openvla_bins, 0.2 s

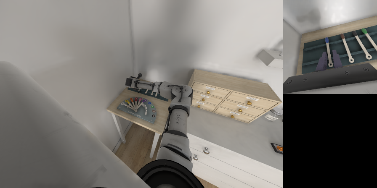R -9 -73 879, 31 3 95, 91 29 -30, 19. Camera 1417, 0 -72 -70

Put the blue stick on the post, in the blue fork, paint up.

127 130 137 128 128 128 44
